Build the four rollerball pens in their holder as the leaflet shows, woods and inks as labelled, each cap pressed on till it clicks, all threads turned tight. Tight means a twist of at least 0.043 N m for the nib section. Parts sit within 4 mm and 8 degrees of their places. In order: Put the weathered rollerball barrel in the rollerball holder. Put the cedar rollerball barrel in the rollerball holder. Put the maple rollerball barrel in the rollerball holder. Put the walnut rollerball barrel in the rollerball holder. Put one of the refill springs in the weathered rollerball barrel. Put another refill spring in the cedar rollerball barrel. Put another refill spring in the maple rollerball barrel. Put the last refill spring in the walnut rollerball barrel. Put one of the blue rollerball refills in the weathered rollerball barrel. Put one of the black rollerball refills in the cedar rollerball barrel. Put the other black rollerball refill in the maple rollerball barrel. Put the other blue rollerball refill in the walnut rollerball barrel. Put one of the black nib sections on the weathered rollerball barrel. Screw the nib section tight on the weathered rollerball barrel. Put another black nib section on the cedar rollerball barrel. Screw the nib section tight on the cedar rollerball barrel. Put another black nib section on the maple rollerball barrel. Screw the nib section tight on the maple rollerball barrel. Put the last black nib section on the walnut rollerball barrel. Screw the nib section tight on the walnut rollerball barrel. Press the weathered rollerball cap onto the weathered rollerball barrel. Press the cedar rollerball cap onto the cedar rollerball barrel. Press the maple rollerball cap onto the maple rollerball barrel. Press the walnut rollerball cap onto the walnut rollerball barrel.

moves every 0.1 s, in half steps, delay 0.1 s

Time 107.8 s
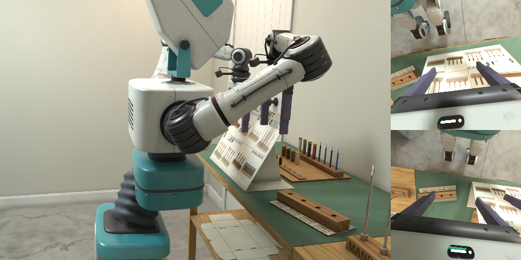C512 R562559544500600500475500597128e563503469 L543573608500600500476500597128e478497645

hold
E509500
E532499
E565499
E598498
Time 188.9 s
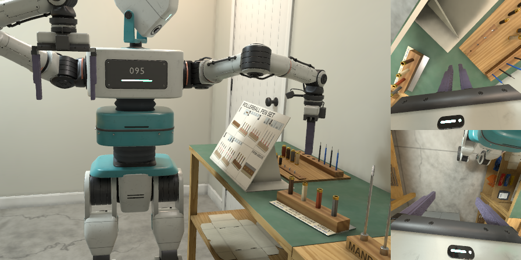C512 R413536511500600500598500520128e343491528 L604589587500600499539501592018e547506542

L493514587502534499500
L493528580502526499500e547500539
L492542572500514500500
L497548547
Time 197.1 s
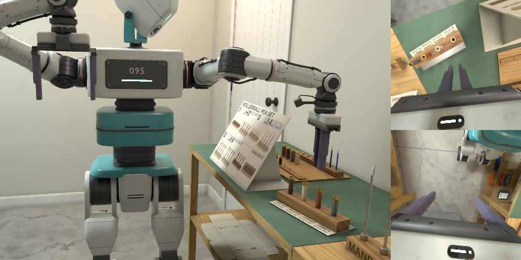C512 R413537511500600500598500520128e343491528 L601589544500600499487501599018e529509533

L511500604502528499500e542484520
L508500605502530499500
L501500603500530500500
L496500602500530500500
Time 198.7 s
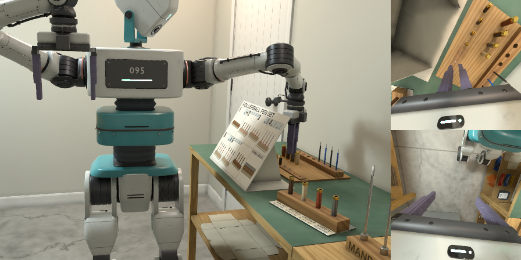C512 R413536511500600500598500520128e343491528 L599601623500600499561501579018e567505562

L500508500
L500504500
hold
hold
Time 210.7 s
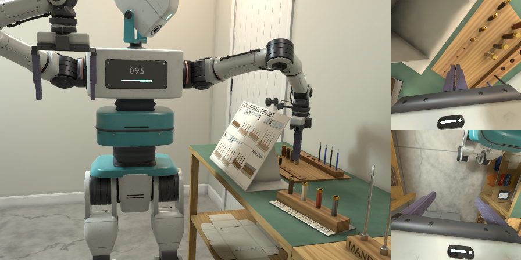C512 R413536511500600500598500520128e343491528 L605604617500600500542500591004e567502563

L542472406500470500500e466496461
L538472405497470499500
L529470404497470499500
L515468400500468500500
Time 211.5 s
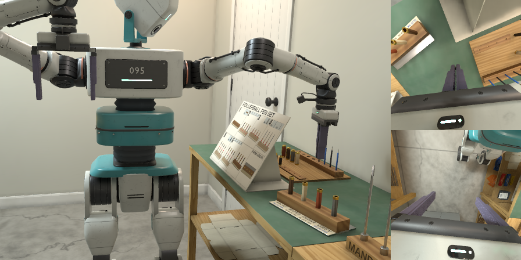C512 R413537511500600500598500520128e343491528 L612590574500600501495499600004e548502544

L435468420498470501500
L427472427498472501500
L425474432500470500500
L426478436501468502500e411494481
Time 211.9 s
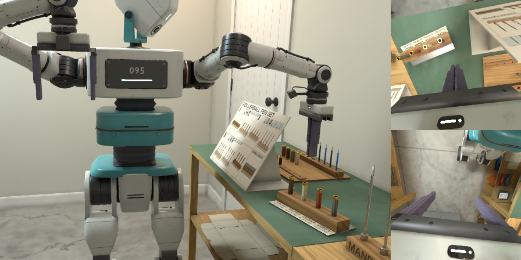C512 R413536511500600500598500520128e343491528 L597583557501600500472500596004e529499536

L429488439499472503500e422496488
L435500446499478503500e432504491
L453518461501486502500
L473532477
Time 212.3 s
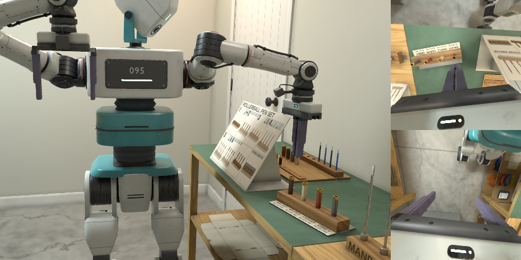C512 R413536511500600500598500520128e343491528 L582581544500600500454500589004e510500532

L488530489
L497520497
L500510500
hold
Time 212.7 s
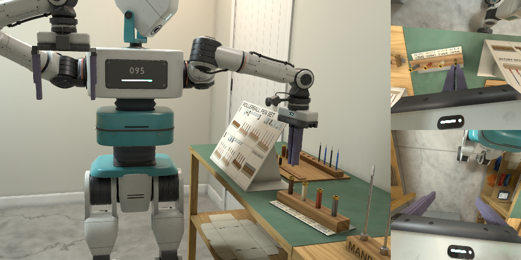C512 R413536511500600500598500520128e343491528 L580587542500600501453499588004e507503531

L500502500
hold
hold
hold
L500516500
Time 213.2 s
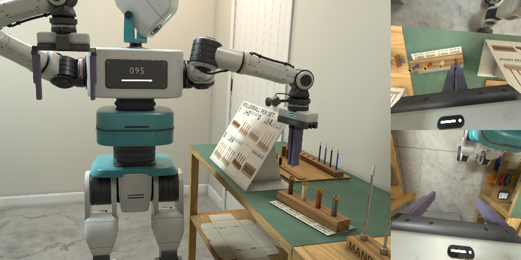C512 R413536511500600500598500520128e343491528 L580587542500600500453500588004e507503531

L503532501
L503534501
L502526499
L500522500
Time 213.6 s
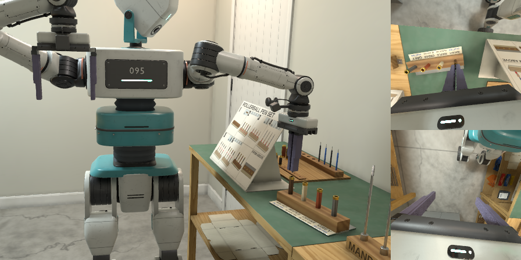C512 R413536511500600500598500520128e343491528 L580593542500600500453499588004e508506530

L498518501499500498514
L500510500
hold
hold
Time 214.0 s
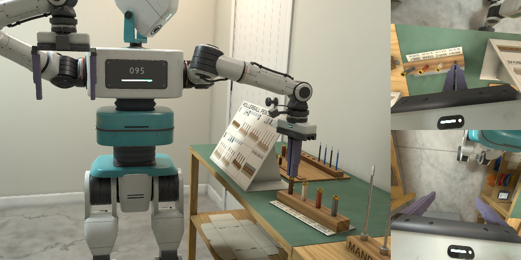C512 R413536511500600500598500520128e343491528 L580596542500600500453500588004e508508530

hold
hold
hold
hold
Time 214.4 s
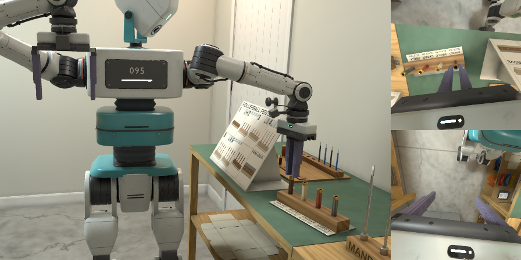C512 R413536511500600500598500520128e343491528 L580596542501600500453500588018e508508530

L506474504
L516448511e513466508
L540444531501504502500
L563454549501506502500
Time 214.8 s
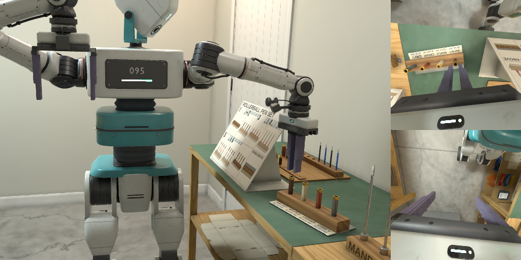C512 R413537511500600500598500520128e343491528 L582591543501600500453500588018e509505531

L578470558500506500500
L582484563500506500500
L578490571500506500500e592490530
L576492576499506498500
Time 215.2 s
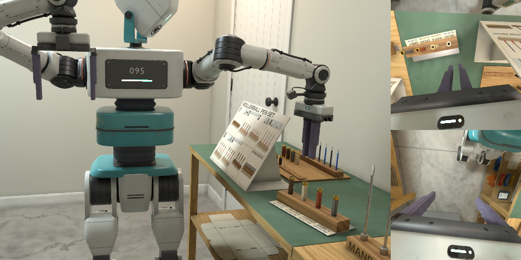C512 R413536511500600500598500520128e343491528 L595584554500600500457500590018e527501535

L573492579499506498500
L569494580500508500500
L566492583499508498500
L564492584501508497500e571496554
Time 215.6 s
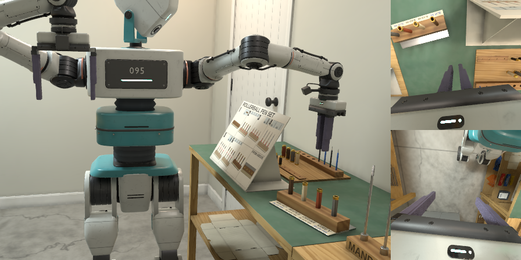C512 R413536511500600500598500520128e343491528 L613582573499600500462500593018e546500544

L563492587501506497500
L561492587499506498500
L561494587499508498500
L561498587502508499500
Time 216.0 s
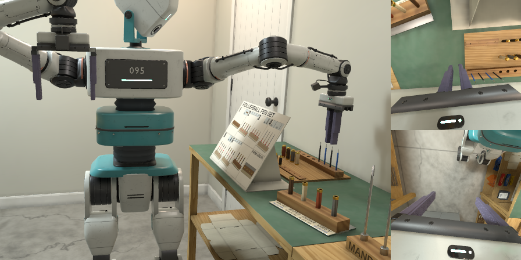C512 R413537511500600500598500520128e343491528 L627580592499600500467500595018e562500557

L560506585502506499500
L556516580499506498500e549518583
L540530556e534518563
L522538528
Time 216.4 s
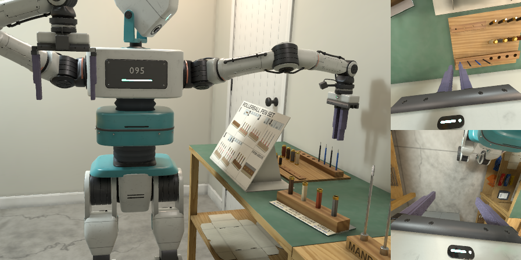C512 R413536511500600500598500520128e343491528 L640581611499600500473500596018e575505576

L509530509
L503518501
L500510500
L500506500
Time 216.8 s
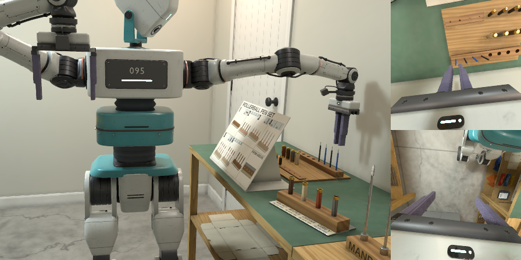C512 R413536511500600500598500520128e343491528 L643588615500600500473500596018e578508580

hold
hold
hold
L499516498
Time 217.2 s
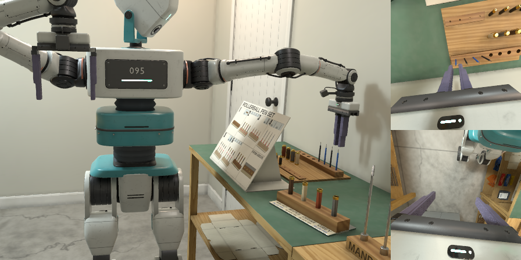C512 R413536511500600500598500520128e343491528 L643588615500600500473500596018e578508580

L499534498
L500544500
L500544500
L500536500
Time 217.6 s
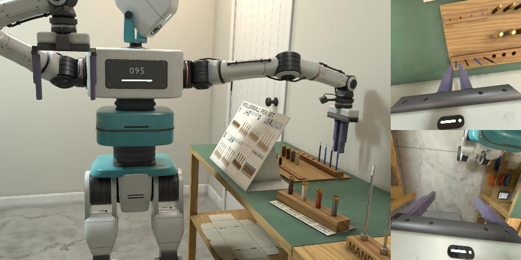C512 R413536511500600500598500520128e343491528 L643596615500600500473500596018e578511580

L500528500
L500516500
hold
hold
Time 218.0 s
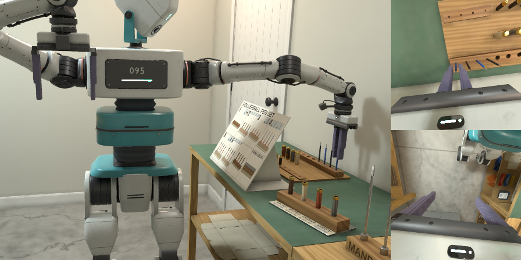C512 R413536511500600500598500520128e343491528 L643601615500600500473500596018e579514581

L500498500500500500482
hold
hold
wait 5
L500490500
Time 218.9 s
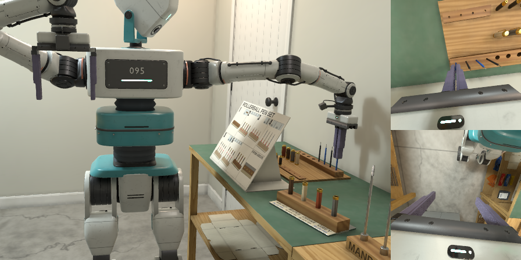C512 R413536511500600500598500520128e343491528 L643601615500600500473500596005e579514581

L500478500
L499464498e495478497
L498454494
L490438476
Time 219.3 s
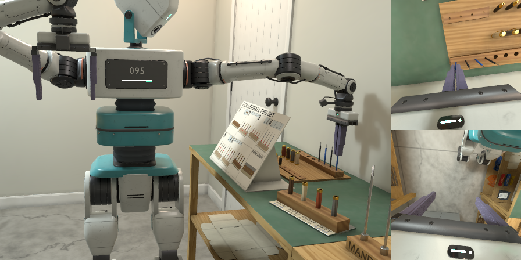C512 R413537511500600500598500520128e343491528 L643596615500600500473500596005e578512580

L480428454
L472438427500498500500
L466458410501494502500e454470433
L463474401501492502500e450476432
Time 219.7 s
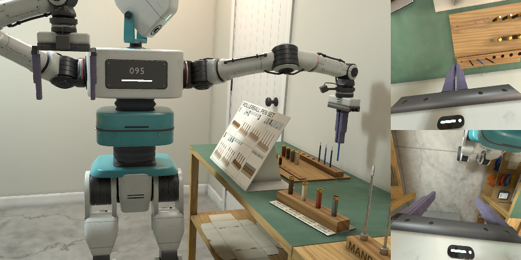C512 R413536511500600500598500520128e343491528 L640583607501600500473500596005e573504571

L462482399501494502500
L462488399501494502500
L462488399498494501500
L460488399498494501500e446492451
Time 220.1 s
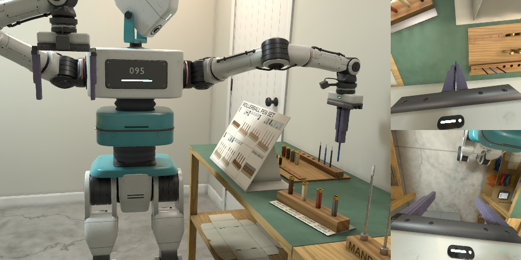C512 R413536511500600500598500520128e343491528 L631578583500600500467500595005e561501556

L461486397e446492457
L461486397501496502500e447498461
L462488399501494502500e448502465
L462488399498494501500e454504469
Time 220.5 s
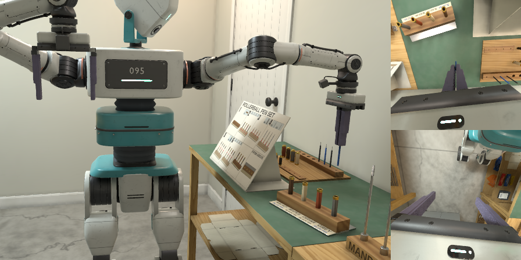C512 R413537511500600500598500520128e343491528 L622575560500600500464500593005e549500545

L462488399498494501500e455506473
L462488399500494500500e461504477
L461488397500494500500e465502482
L461488397498494501500
